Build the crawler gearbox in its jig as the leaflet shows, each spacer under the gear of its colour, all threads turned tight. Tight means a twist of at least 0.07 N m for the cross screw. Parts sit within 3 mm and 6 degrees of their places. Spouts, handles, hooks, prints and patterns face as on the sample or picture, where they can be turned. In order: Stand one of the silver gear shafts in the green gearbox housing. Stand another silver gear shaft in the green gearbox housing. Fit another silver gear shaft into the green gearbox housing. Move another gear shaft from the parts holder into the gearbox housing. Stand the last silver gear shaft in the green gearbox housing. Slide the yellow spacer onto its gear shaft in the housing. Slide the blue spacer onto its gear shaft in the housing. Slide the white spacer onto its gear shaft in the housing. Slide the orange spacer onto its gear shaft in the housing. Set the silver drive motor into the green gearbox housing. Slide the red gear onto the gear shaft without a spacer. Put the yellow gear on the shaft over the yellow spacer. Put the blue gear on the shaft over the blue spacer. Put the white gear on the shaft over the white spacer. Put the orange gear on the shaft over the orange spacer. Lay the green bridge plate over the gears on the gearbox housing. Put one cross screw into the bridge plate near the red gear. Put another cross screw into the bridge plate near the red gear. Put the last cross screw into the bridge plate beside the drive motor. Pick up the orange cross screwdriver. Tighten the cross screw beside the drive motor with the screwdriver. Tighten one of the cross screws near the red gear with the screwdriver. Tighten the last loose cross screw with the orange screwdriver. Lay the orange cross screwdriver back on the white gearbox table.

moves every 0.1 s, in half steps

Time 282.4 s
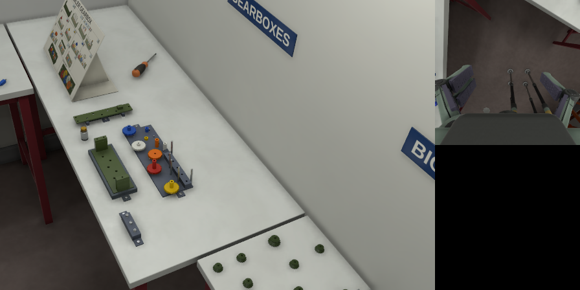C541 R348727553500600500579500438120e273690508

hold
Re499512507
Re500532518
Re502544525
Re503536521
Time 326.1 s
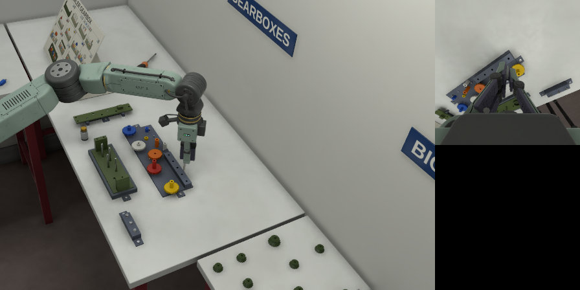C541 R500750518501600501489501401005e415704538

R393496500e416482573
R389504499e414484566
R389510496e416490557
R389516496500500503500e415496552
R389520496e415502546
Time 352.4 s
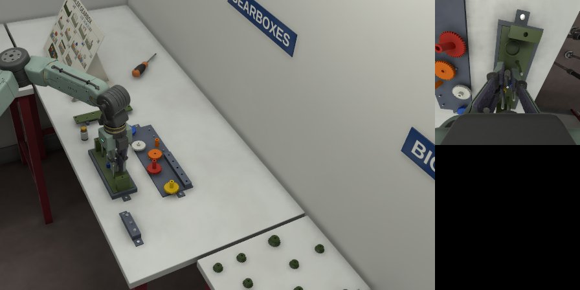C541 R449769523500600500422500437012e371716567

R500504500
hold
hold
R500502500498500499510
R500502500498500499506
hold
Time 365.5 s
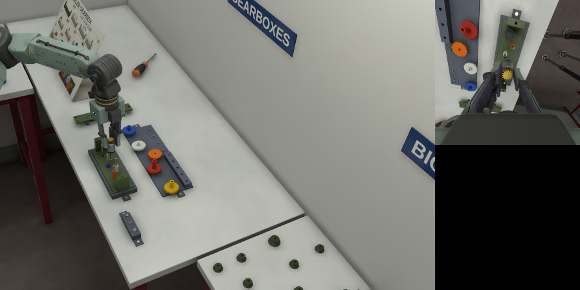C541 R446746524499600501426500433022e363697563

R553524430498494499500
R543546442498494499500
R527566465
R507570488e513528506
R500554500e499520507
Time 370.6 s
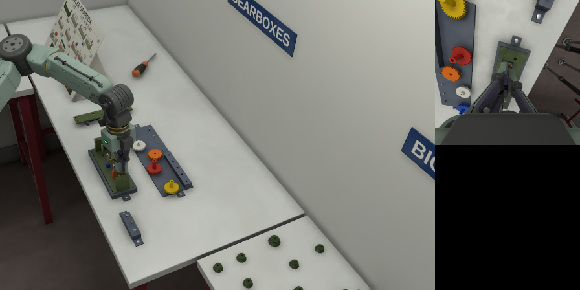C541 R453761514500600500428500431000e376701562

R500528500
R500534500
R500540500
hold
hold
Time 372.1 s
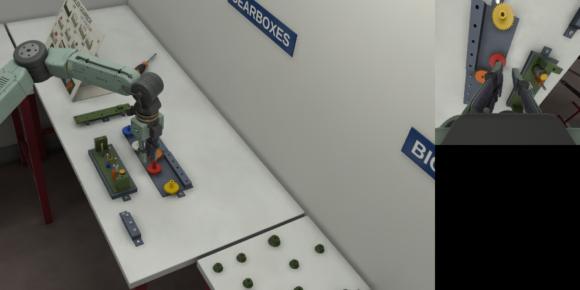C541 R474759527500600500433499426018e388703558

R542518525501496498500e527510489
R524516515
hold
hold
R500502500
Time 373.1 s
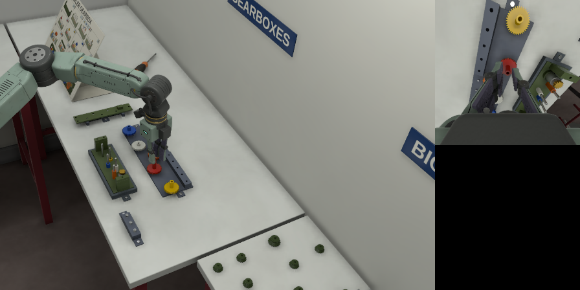C541 R478763529500600500434500425018e392705556

R500530500
R500524500
R500514500
hold
hold
R500498500500500500491
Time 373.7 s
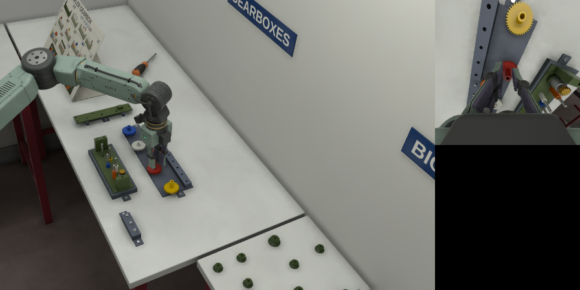C541 R478767529500600500434500425018e392708557

hold
hold
hold
hold
hold
R500498500500500500497
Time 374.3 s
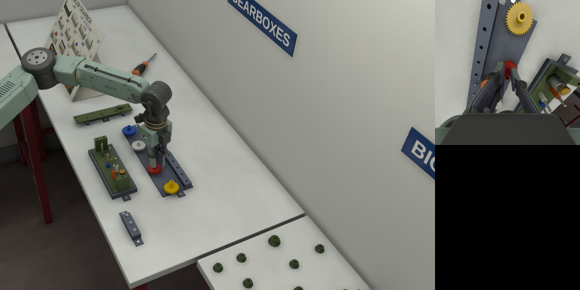C541 R478767529500600500434500425012e392708557

R498484499
R493466502500498500500e494478498
R467448509500496500500e468466507
R438438516500492500500e439462517
R414440522500490500500e418464523
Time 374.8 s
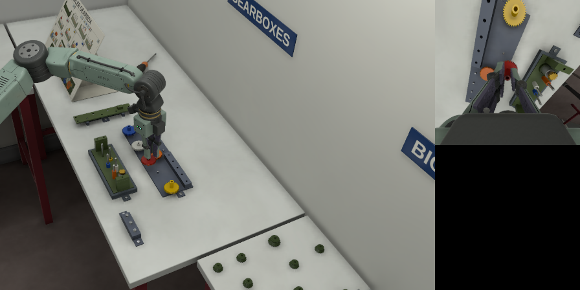C541 R472757531501600500436501423012e386702558

R403448523499488502500e407472524
R396458525499488502500e400476521
R395468527500488503500e395480517
R400482526500488503500e402488512
R412494521499488502500e413498508
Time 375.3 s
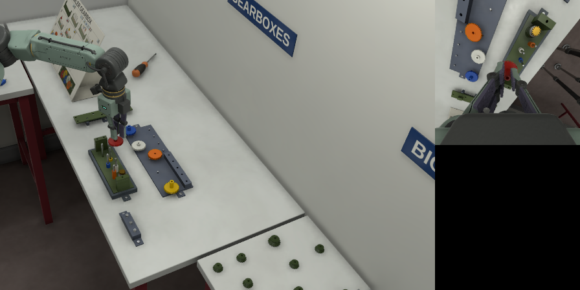C541 R445747537501600501445501417012e359696563

R440508513e440508507
R468516507499496502500e468508504
R489514504
hold
hold
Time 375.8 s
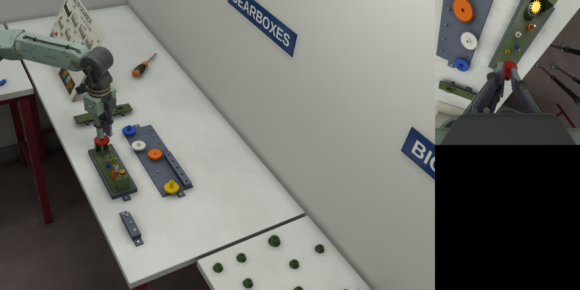C541 R437749539500600500448500414012e350697564

hold
R500502500
R500506500
R500508500
R500510500
R498520499
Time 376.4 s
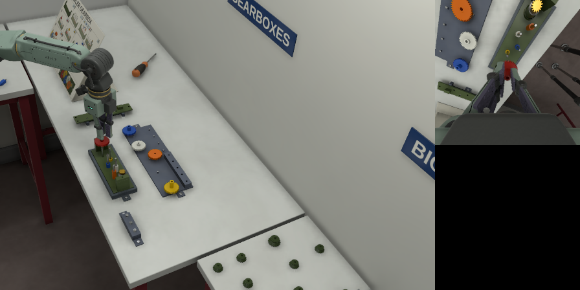C541 R437751539500600500448500414012e351698565

R497532500
R499544502
R500550500e501518506
R500540500
R500528500
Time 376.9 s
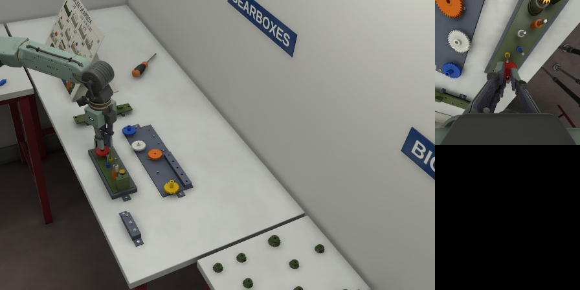C541 R437761539500600500448500414012e350702566

R500520500
R500516500
R500508500
R500508500
hold
hold
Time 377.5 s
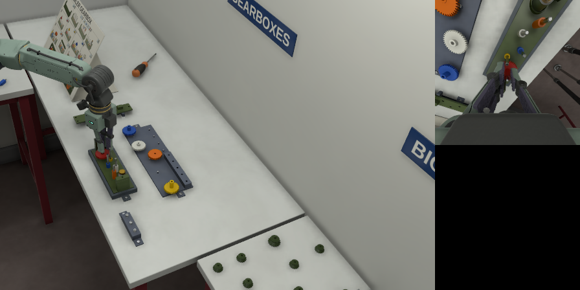C541 R437764539500600500448500414012e350704567

R500504500
R500502500500500500506
hold
hold
hold
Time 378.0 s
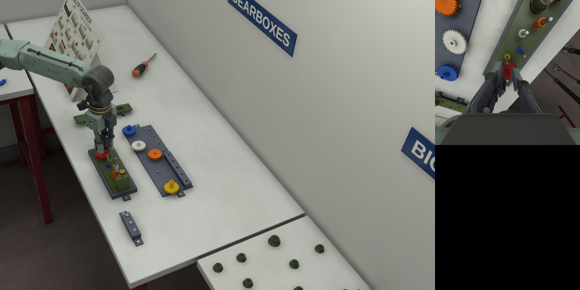C541 R437764539500600500448500414018e350704567

R500496500
R500486500
R500468500
R503442500e502470491
R512428495e513462487
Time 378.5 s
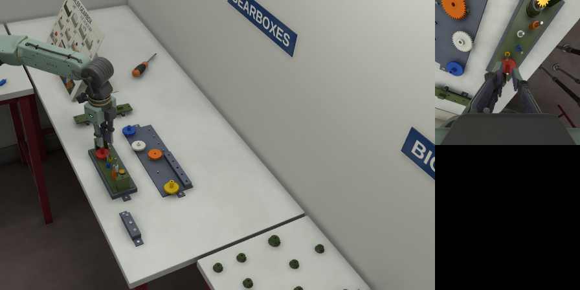C541 R437755539500600500448500414018e350701566

R542444478e547468487
R572474461e584482487
R589500452e598492485
R592508452e602500481
R591512453e599502475
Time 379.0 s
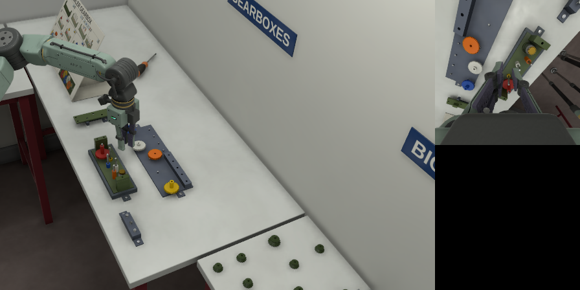C541 R457751529499600500448500414018e371696562

R591516453e594506471
R591520453e592510467
R588522454e588514464
R589526452e587518458
R587528455e584522455
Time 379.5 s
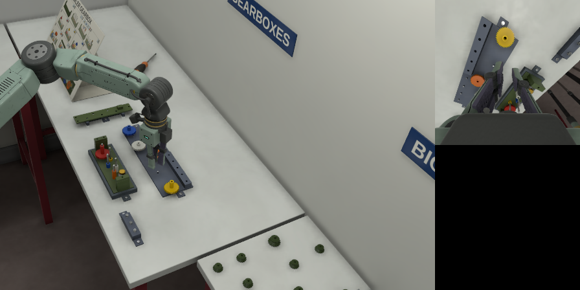C541 R481756516499600500448500414018e396699552

R579530461e573520456
R567530467
R544528479
R523522488
R508514496
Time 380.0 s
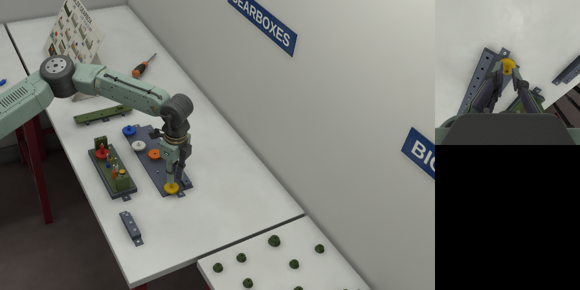C541 R493763509500600500448500414018e410704543

hold
hold
hold
R502512501
R502526501
R500530500
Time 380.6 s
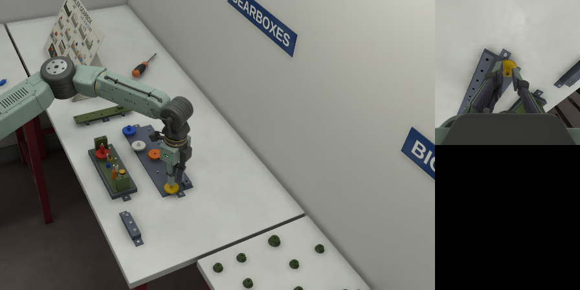C541 R494766510500600500448500414018e410706544

R499524502
R499514502
hold
hold
R500498500500500500491
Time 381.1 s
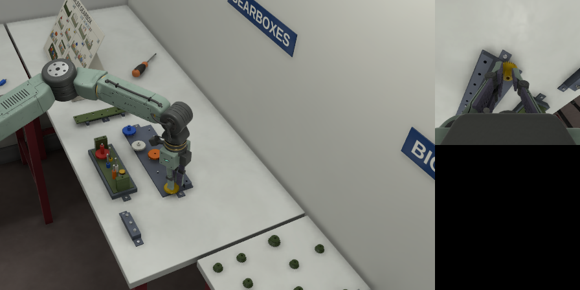C541 R493769510500600500448500414018e410708544

hold
hold
hold
hold
hold
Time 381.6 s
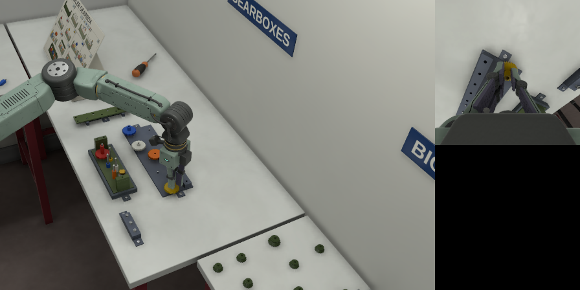C541 R493769510500600500448500414012e410708544

R500498500
R498484499e497486497
R492468504e492478501
R466454519500494500500e466470519
R438448534500486500500e438464537
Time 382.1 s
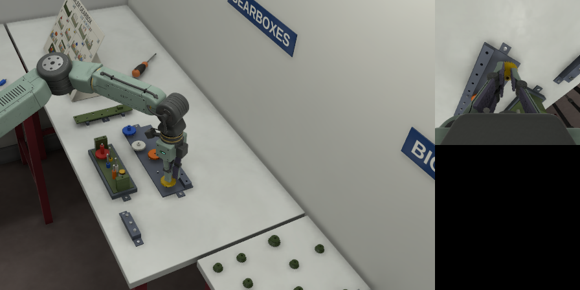C541 R489762512500600500451501413012e407704545

R416450545499482502500e418462546
R408456548499482502500
R405466549499482502500e411492548
R403470552500480503500e408508548
R401474553500480503500e406508541
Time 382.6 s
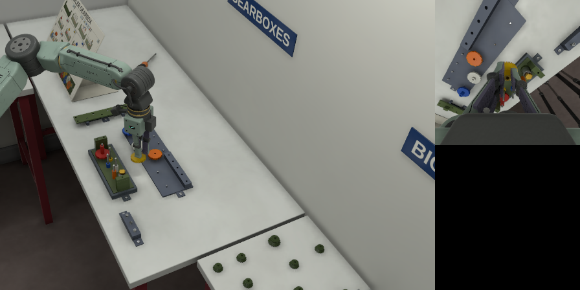C541 R464751525501600500467501406012e383699558

R403478552499480502500e398496532
R408488548499482502500e403492523
R420496543500484503500e413496517
R447508529500488503500e441504511
R472514515e469506506
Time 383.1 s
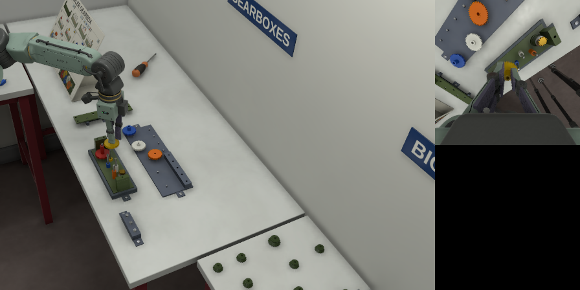C541 R445750535500600500480500402012e360698564

R488510505499498502500
R496504502500498500500
hold
hold
R500502500
R500504500
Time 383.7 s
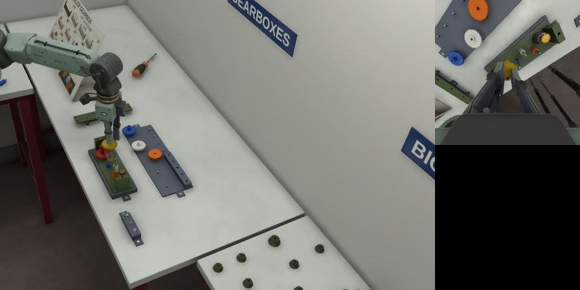C541 R444751536500600500481500402012e358699564

R500508500
R500512500
R500528500
R497544500
R499546502
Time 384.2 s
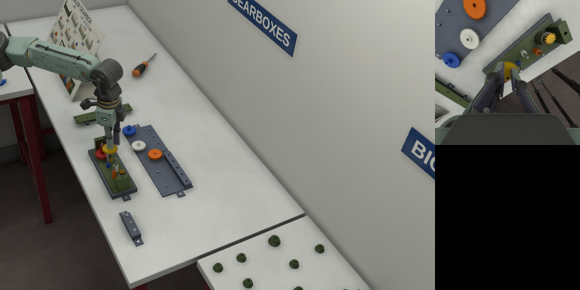C541 R443757536500600500481500402012e358702566

R500540500
R500530500e500508503
R500522500
R500510500
hold
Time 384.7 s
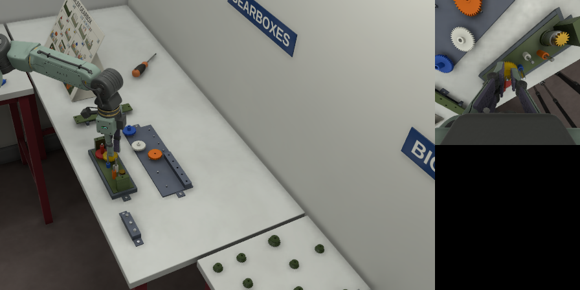C541 R443764536500600500481500402012e358704566

hold
R500504500
R500502500500500500510
R500502500500500500506
hold
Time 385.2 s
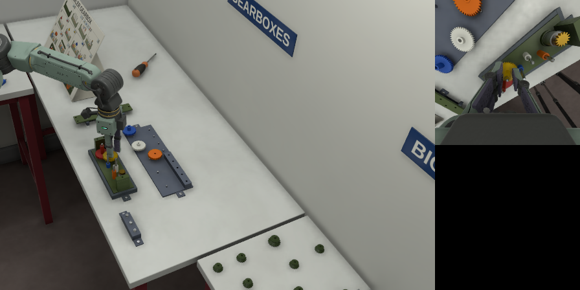C541 R443764536500600501481501402018e358705566

hold
R500496500
R500486500
R502470501
R502446504
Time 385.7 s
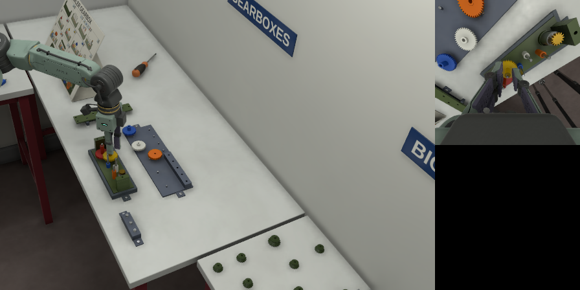C541 R444760536500600500481500402018e358703566

R503432513e498468490
R511454543500498500500e498480493
R520488576499494502500e503502500
R525516591499494502500e506518505
R526526594500494500500e511522506
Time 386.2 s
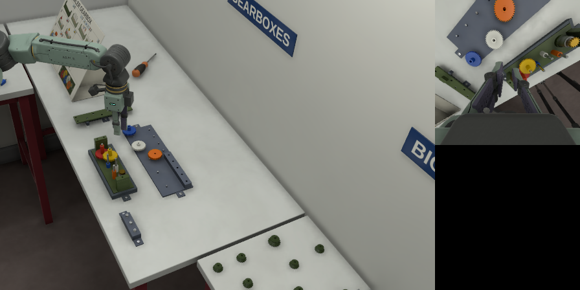C541 R448754552499600499484499401018e359701565

R524530593501494498500e513524506
R524536590501494498500e516526506
R520538576501494498500e515522504
R517538561
R511532540503498500500
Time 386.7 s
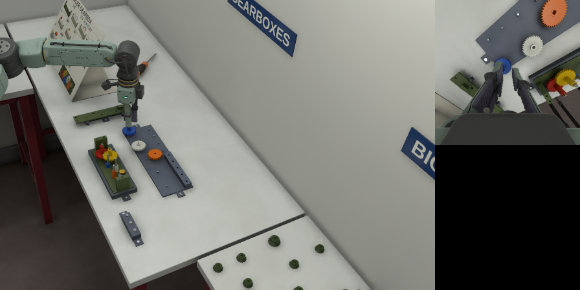C541 R453763573500600499489499401018e363708567

R506522521
R502512507
hold
R500500500
hold
R500502500
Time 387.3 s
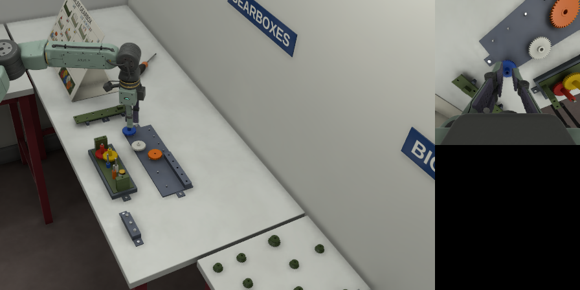C541 R454765574500600500489500401018e364709567

R499514502
R499526502
R499528502
R500524500
R500514500
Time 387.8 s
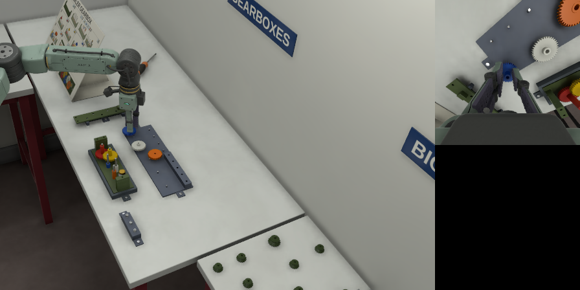C541 R453771574500600500489500401018e363712568

R500506500
hold
R500500500500500500491
hold
hold
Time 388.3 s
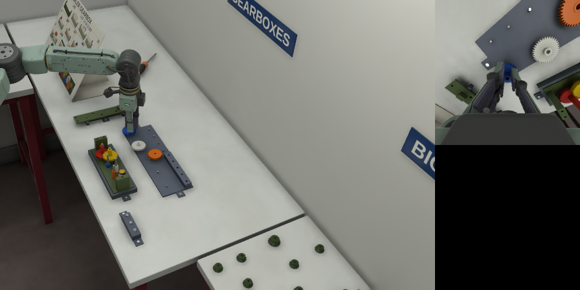C541 R453771574500600500489500401012e363713568

hold
hold
R500500500500500500497
R500492500
R498480499
R496464483500496500500e495476496
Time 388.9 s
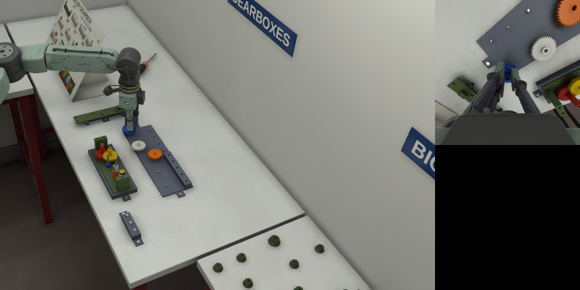C541 R453768574500600500489500401011e363712568

R490450458500492500500e489466494
R486448436500490500500e485462493
R483452421500488500500
R481458414499486502500
R479464410499484502500
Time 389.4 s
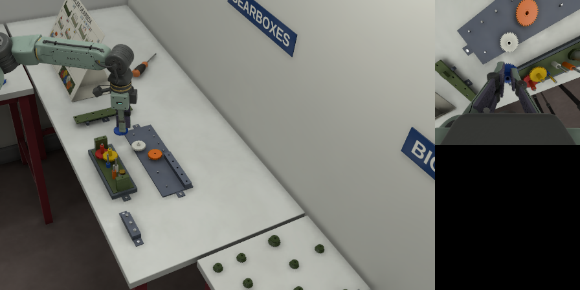C541 R449756555500600501500501400011e360703566

R479470410499484502500e492468491
R478474404497484500500e496466489
R480482411497486500500e500472490
R483492421500488500500
R487504440500490500500
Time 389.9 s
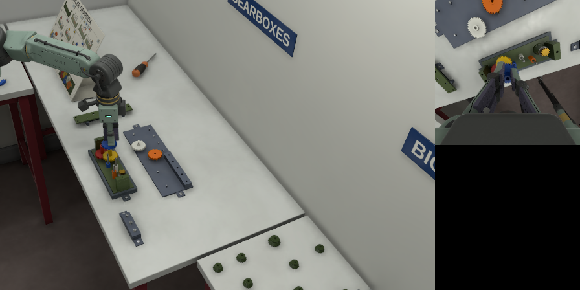C541 R444751532500600501513501401011e359695563

R493512465497494500500e507514504
R497512485e506522508
R501508496e505512504
Re502504501
hold
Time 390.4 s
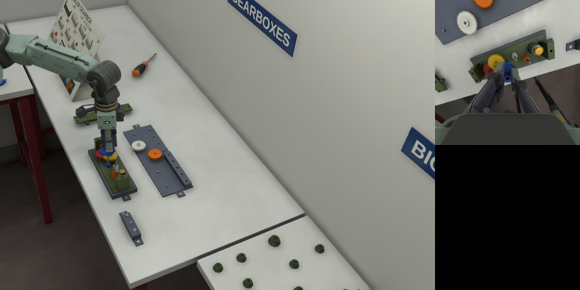C541 R443753529500600500515500401011e360698564

hold
R500502500
R500504500
R500506500
R500512500
R500524500
